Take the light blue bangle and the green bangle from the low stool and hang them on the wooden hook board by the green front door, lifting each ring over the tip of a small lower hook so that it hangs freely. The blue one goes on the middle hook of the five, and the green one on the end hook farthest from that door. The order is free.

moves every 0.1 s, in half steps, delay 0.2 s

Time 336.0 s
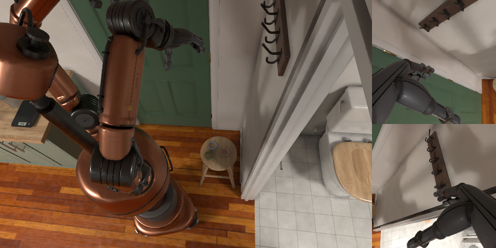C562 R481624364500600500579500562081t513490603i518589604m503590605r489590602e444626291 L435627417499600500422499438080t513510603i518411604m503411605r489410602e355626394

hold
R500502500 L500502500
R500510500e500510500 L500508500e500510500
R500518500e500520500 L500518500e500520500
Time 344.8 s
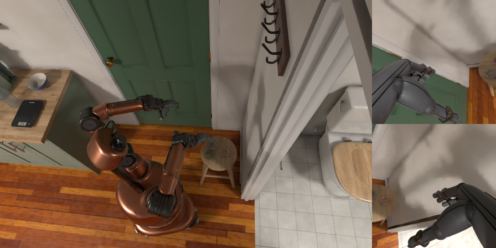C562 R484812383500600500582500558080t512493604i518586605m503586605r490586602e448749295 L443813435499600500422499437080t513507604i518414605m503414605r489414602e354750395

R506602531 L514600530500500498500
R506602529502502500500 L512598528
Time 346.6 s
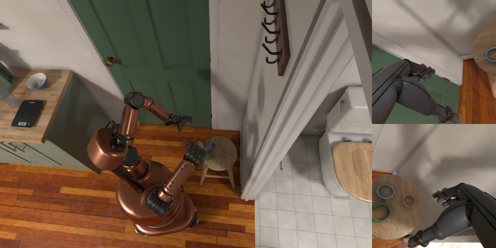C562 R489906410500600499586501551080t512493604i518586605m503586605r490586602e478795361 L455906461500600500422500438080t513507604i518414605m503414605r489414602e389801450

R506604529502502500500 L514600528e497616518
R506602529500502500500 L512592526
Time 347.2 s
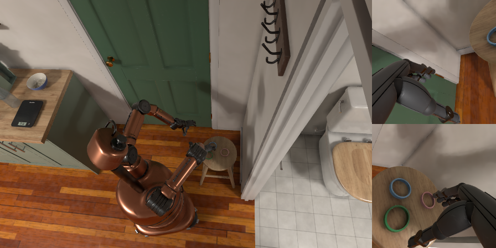C562 R491940420500600499588501548080t512493604i518586605m503586605r490586602e476828371 L459937469499600500421499438080t513507604i518414605m503414605r489414602e389833454

R502544512
R501524506
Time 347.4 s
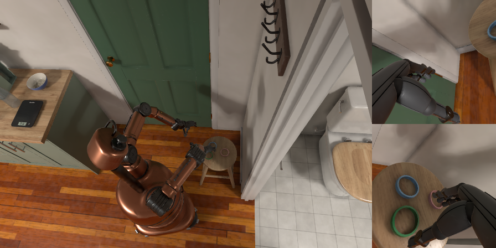C562 R492951423500600499588500548080t512493604i518586605m503586605r490586602e473837372 L459942471500600500421499438080t513507604i518414605m503414605r489414602e389837453

R501508504
hold
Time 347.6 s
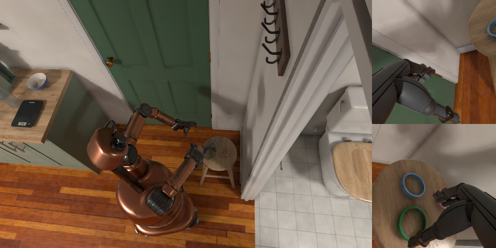C562 R492954423500600499588500547080t512493604i518586605m503586605r490586602e472841372 L460942471500600500421500438080t513507604i518414605m503414605r489414602e389837453

R500498500
hold
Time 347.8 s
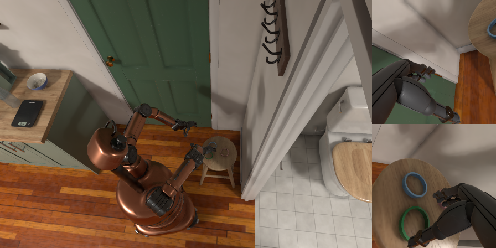C562 R492954424500600500588500547080t512493604i518586605m503586605r490586602e472841372 L460942471500600500421500438080t513507604i518414605m503414605r489414602e389837453

hold
R501512496
R499524492
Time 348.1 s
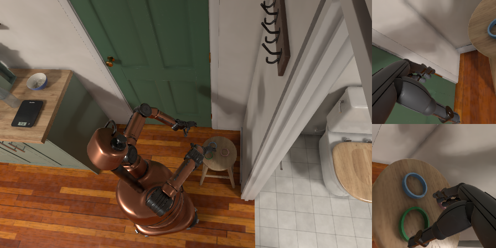C562 R492954424500600500588500547080t512493604i518586605m503586605r490586602e472841372 L460942471500600500421500438080t513507604i518414605m503414605r489414602e389837453

R499536490
R501538492502500502500
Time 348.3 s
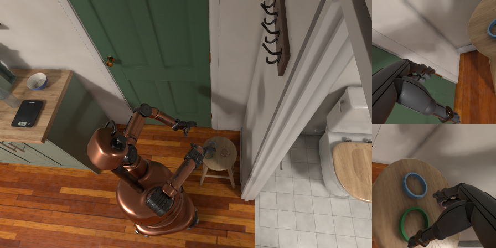C562 R492956423500600500588500547080t512493604i518586605m503586605r490586602e472844372 L460942471500600500421500438080t513507604i518414605m503414605r489414602e389837453

R499534494
R500526498500500500500t500506500i500497500m500495500r500495500
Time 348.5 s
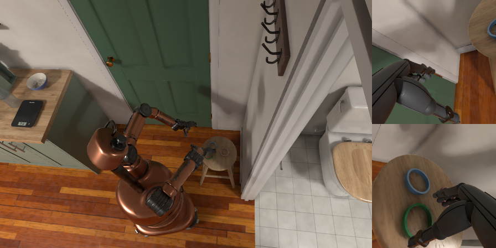C562 R492960422500600500588500547080t512493604i518586605m503586605r490586602e471848371 L460942471500600500421500438080t513507604i518414605m503414605r489414602e389837453

R500516500
R500506500t500506500i500497500m500495500r500495500
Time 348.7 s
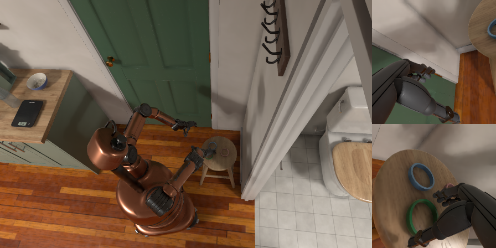C562 R492964422499600500588501548080t513493604i518586605m503586605r490586602e470851370 L460942471500600500421500438080t513507604i518414605m503414605r489414602e389837453

Rt500505500i500497500m500495500r500495500
Rt500506500i500496500m500495500r500495500
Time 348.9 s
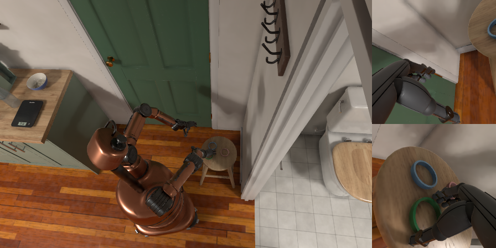C562 R492965422500600500588500547071t513498604i518582606m503582605r490582602e470852370 L460942471500600500421500438080t513507604i518414605m503414605r489414602e389837453

Rt500506500m500495500r500495500
Rt500506500i500497500m500495500r500495500
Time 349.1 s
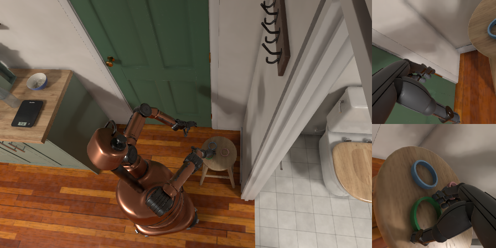C562 R492965422500600500588500547067t513500604i518581606m503580605r490579602e470852370 L460942471500600500421500438080t513507604i518414605m503414605r489414602e389837453

Rt500501500i500497500m500499500r500495500
Ri500496500r500495500
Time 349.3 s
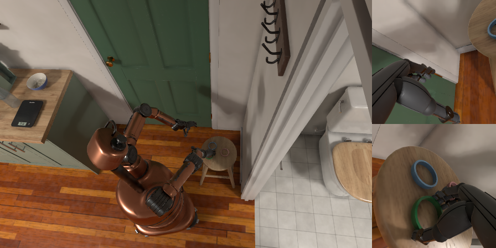C562 R492965422500600500588500547063t513503604i518578606m503578605r490576602e470852370 L460942471500600500421500438080t513507604i518414605m503414605r489414602e389837453

Rt500504500i500500499m500499500r500499500
Rt500512500i500498500m500497500r500501500
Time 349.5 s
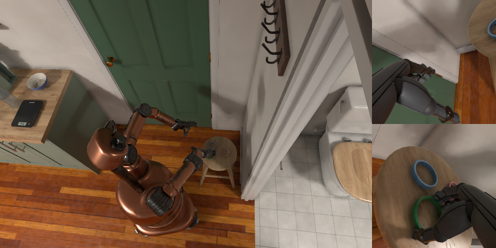C562 R492965422500600500588500547063t513502604i518577606m503578605r490573602e470852370 L460942471500600500421500438080t513507604i518414605m503414605r489414602e389837453

Rt501519499i500494501m500495500r500501500
Rt500520499i500491501m500494500r500497500
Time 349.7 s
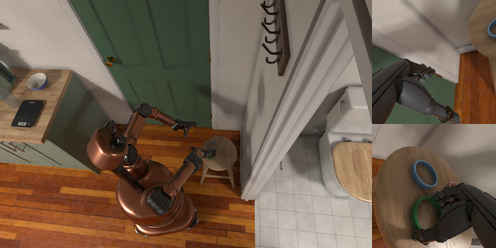C562 R492965422500600500588500547062t513504604i518578605m503578605r490573602e470852370 L460942471500600500421500438080t513507604i518414605m503414605r489414602e389837453

Ri500489501m500492500
hold
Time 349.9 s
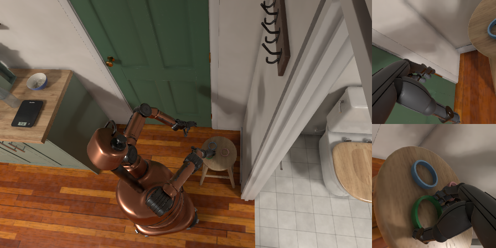C562 R492965422500600500588500547060t513506604i518578606m503578605r489574602e470852370 L460942471500600500421500438080t513507604i518414605m503414605r489414602e389837453

hold
R500488500i499490500
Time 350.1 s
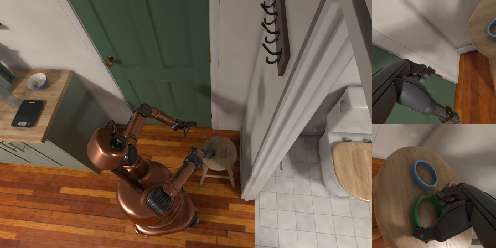C562 R492965422500600500588500547059t513505604i518577606m503578605r489573602e470852370 L460942471500600500421500438080t513507604i518414605m503414605r489414602e389837453

R500474498
R505456493 L509502493
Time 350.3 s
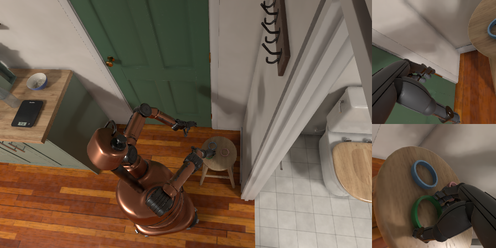C562 R492964422500600500588500547059t513505605i518577606m503577605r489573602e470851370 L460942471500600500421500438080t513507604i518414605m503414605r489414602e389837453

R513442482 L523508483
R527432466 L547516466
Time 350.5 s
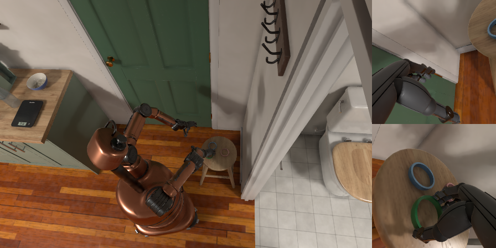C562 R492960421500600500588500548059t513505605i518577606m503577605r489572602e472846371 L460942470500600500421500438080t513507604i518414605m503414605r489414602e390838453

R539428451 L567522453
R547426442e547416468 L579526445500498500500
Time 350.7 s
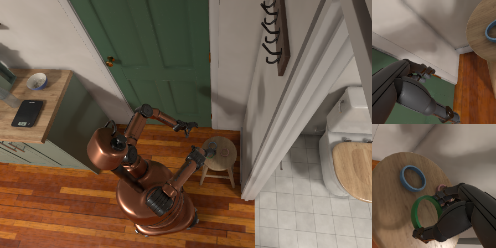C562 R496951416500600500588500547059t513505605i518577605m503577605r489572602e477838369 L467945466500600500421500438080t513507604i518414605m503414605r489414602e394840452

R547424440e544414460 L586528440
R545426440e539422457 L588528438
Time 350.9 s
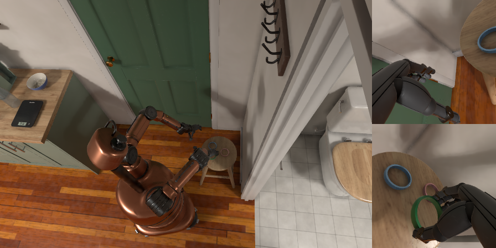C562 R500945412500600500588500547059t513505605i517577605m503577605r489572602e482829366 L474947461500600500422500438080t513507604i518414605m503414605r489414602e401844449

R545428440e533422452 L588528438
R540432445e530432450 L581526443
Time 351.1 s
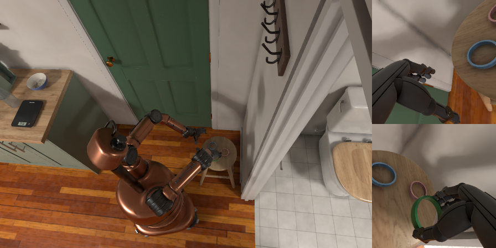C562 R505937405500600500588500547059t513505605i517577605m503577605r489572602e487820361 L483950455500600500422499438080t513507604i518414605m503414605r489414602e410848443

R535440453e533446440 L570524450
R525456467e525466451 L552518463
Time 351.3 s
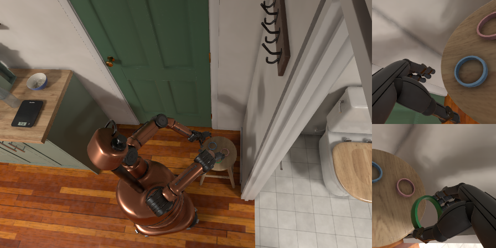C562 R510929399499600500588500547059t513505605i517577605m503577605r489572602e490812355 L493953448500600500422500438080t513507604i518414605m503414605r489414602e418852437

R517474480e512478471 L531510478
R507488491e501488492 L516504490500500498500
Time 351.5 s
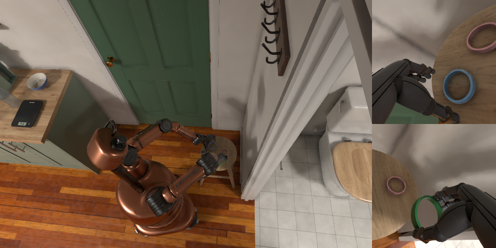C562 R513924395499600500588500547059t513505605i517577605m503577605r489572602e493808349 L499955444500600500422500438080t513507604i518414605m503414605r489414602e423855431

Re500496498
R500498500
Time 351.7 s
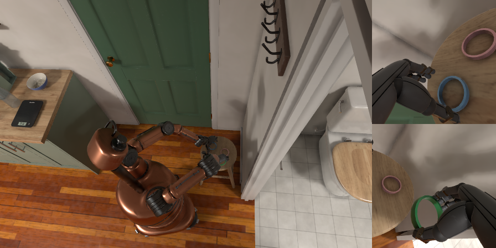C562 R514923394499600500588501547059t513505605i517577605m503577605r489572602e494806348 L501956443500600500422500438080t513507604i518414605m503414605r489414602e425856429

hold
L498500500
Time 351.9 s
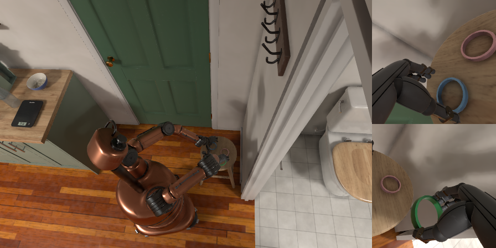C562 R514923394499600500588501547059t513505605i517577605m503577605r489572602e494806348 L501956443500600500422500438080t513507604i518414605m503414605r489414602e425856429

L500508500
L502518500
L502526500
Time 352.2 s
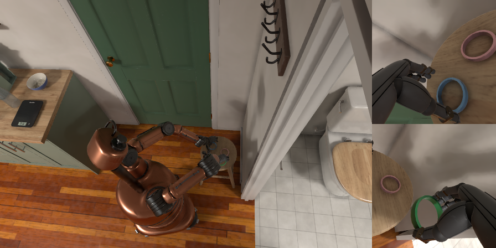C562 R514923394499600500588501547059t513505605i517577605m503577605r489572602e494806348 L501956443500600500422500438080t513507604i518414605m503414605r489414602e425857429

L500528500500500502500
L500526500
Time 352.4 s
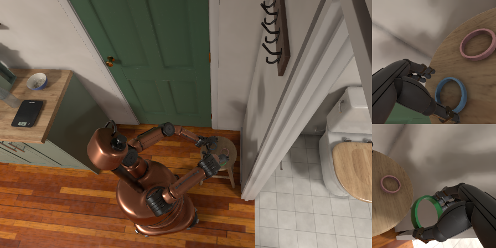C562 R514923394499600500588501547059t513505605i517577605m503577605r489572602e494806348 L501958443500600500422500438080t513507604i518414605m503414605r489414602e425860427

L500520500t500494500i500503500m500505500r500505500
L500512498
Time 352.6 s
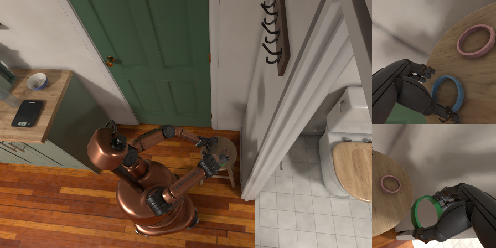C562 R514923394499600500588501547059t513505605i517577605m503577605r489572602e494806348 L501962443500600500422499438080t513507604i518414605m503414605r489414602e426862424

Rt499519498r501497500 L500504500i500503500m500505500r500505500
Lt500495500i500504500m500505500r500505500
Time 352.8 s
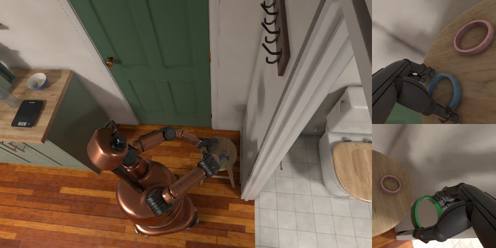C562 R514923394499600500588501547059t513505605i517577605m503577605r489572602e494806348 L501964443500600500422499438075t513504605i518416606m503417605r490416602e426863423

Lt500494500i500504500m500505500r500505500
Lt500494500i500504500m500505500r500505500
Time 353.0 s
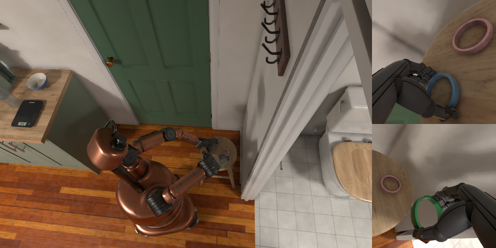C562 R514923394499600500588501547059t513505604i517577605m503577605r489572602e494806348 L501964443500600500422500438070t513501604i518418606m503419605r490419602e426864422

Lt500494500i500503500m500505500r500505500
Lt500499500i500503500m500501500r500505500
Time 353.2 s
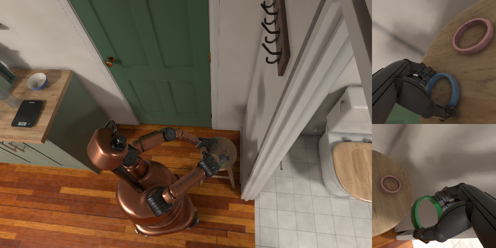C562 R514923394499600500588501547059t512505604i518577605m503577605r489572602e494806348 L501964443500600500422500438063t513498604i518421606m503423605r490422602e426864422

Li500503500r500505500
Lt500496500i500499500m500501500r500502500
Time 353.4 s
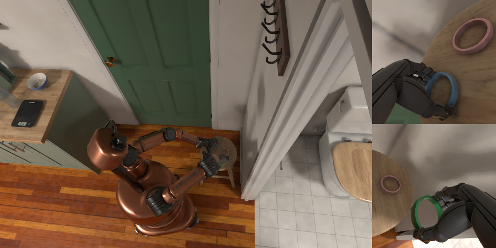C562 R514923394499600500588501547059t512505604i518577605m503577605r489572602e494806348 L501964443500600500422500438061t513497604i518422606m503423605r490425602e426864422

Lt500488500i500503500m500503500
Lt500481499i500507500m500505499
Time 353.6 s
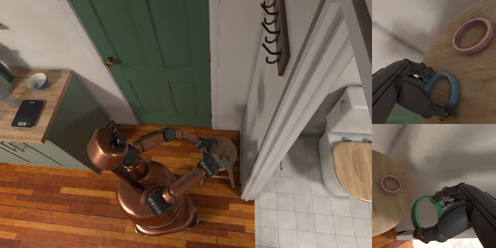C562 R514923394499600500588501547059t512505604i518577605m503577605r489572602e494806348 L501964443500600500422500438062t513498604i518423606m503423605r490428602e426864422

Lt500481499i500509500m500506499
Li500510500m500508499r500503500
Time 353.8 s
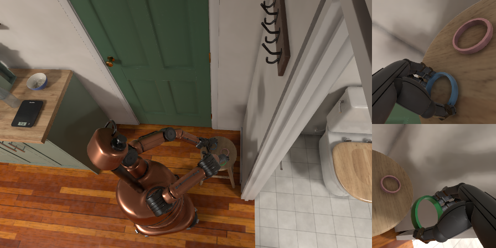C562 R514923394499600500588501547059t512505604i518577605m503577605r489572602e494806348 L501964443500600500422500438059t513495604i518423605m503423605r490428602e426864422

Lt501482499
R500496500500498498500
R500486500499498496500 L500486500r500503500
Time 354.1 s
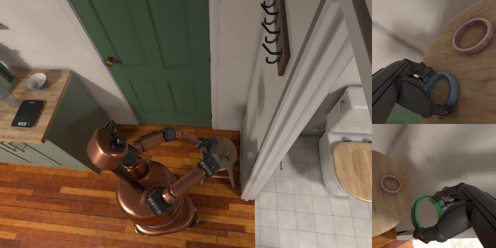C562 R514923394499600500588501547059t512505604i518577605m503577605r489572602e494806348 L501964443500600500422500438059t513495604i518424605m503423605r489428602e426864422

R502474502495496493500 L500470500
R503450505492492489500 L502450500498498498500
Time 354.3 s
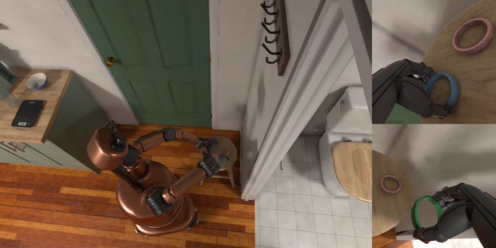C562 R514922394500600500588500548059t512505604i518577605m503577605r489572602e494805348 L501964443500600500422500438058t513495605i518424605m503423605r489428602e426863423

R505428505488488484500e466438513 L504434501497498493500
R505412505485484478500e456426514 L510416503494494489500
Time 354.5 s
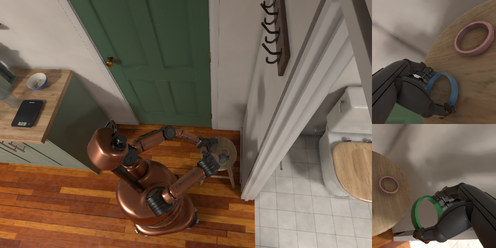C562 R514919394503600498587498550059t512505604i518577605m503577605r489572602e492801349 L501960443500600500422500438058t513495605i518424605m503423605r489429602e425859427

R505404507483482475500e450424509 L515402506490490482500
R509400505483482475500e449426503 L517394507489488480500
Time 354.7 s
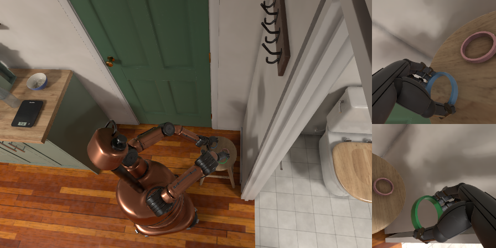C562 R515910395511599493584495554059t512505604i518577605m503577605r489572602e487793350 L502952443503600498423501437058t514495605i518424605m503423605r489429602e423852433

R509402505483484475500 L518394505487488478500
R507400505481484475500 L520392505487488478500t499481498i499509500
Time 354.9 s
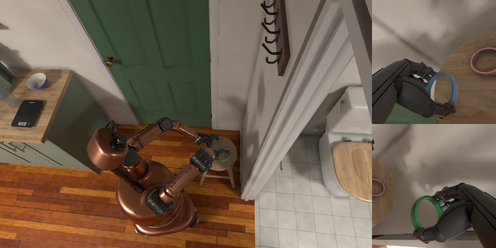C562 R517899395521597489579490561059t512505604i518577605m503577605r490572602e481785350 L504941444510599495426504433058t514495605i518424605m503423605r489429602e420846438

R507400505481482475500 L519392507487488478500
R509400505483482475500 L520392505487488478500
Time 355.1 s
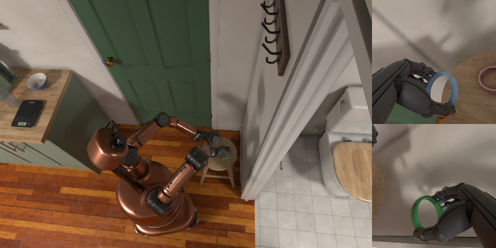C562 R518888396531594484574487566059t512505604i518577605m503577605r490572602e476778349 L507930444519598491429507429058t513495605i518424605m503423605r489429602e416840442

R509402505483484475500e454448481 L520392505487488478500
R509402505481484475500t501519498m501493499e455452479 L519392507487488478500
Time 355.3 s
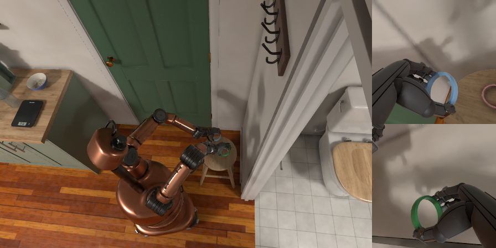C562 R519877396540589481568485572059t512505604i518577605m503577605r490572602e472772347 L509918445527595487434509426058t513495604i518424605m503423605r489429602e413835445

R507402505481482475500e459456474 L519392507487488478500
R510402503483482475500e462460468 L520392505489488478500
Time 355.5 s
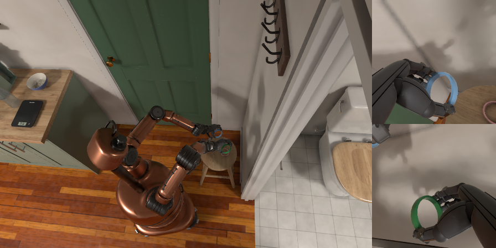C562 R521867397550584478562484577059t512505604i518577605m503577605r490572602e467766345 L512906445536592484438511422058t513495604i518424605m503423605r489429602e410831446

R510404503483484475500 L520394505489488478500
R510404503483484475500 L520396505487490478500
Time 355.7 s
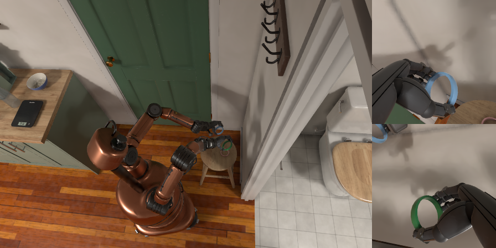C562 R522856398559577477554484582059t513505604i518577605m503577605r490572602e462762341 L514894446544588482443512419058t513495604i518424605m503423605r489429602e408827448

R510402503483482475500 L520394505487488478500
R510400503483482475500 L520394505487488478500e494466501
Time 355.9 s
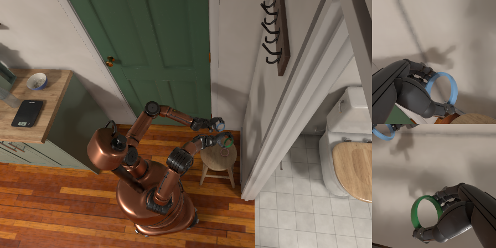C562 R524845398567570476548484586059t513505604i518577605m503577605r490572602e459758337 L516883446552583481447514416058t513495604i518424605m503423605r489429602e406823449

R510402503481484475500 L520394503487488478500e496468499
R510402503482484473500 L520392503487488478500e498470498
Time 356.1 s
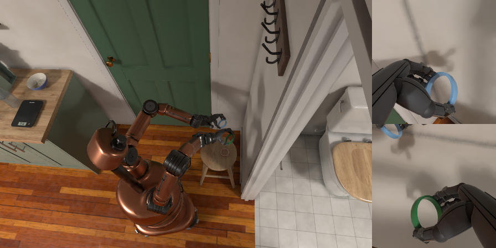C562 R525831399577560477538486591059t513505604i518577605m503577605r490572602e457755332 L520868447562576479454513412058t513495604i518424605m503423605r489429602e405820449

R510404503483482475500 L520394505487488478500e501470496
R512404502483482475500 L520396505487488478500
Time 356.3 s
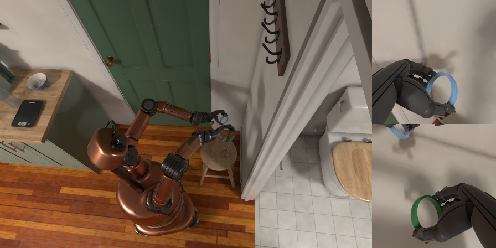C562 R526823399582553478533488594059t513505604i518577605m503577605r490572602e454753328 L521859447567571479458513410058t513495604i518424605m503423605r489429602e405816449

R512404502483484475500 L520396505489488478500
R510412503485484478500 L521396505489488478500
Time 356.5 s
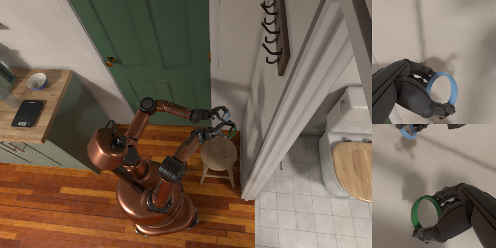C562 R528812400588544481525491596059t513505604i518577605m503577605r490572602e453751324 L524847448574564479463512408058t513495604i518424605m503423605r489429602e405813448

R508422501487486480500 L522394503487488476500
R506444501490490484500 L520394503487488478500
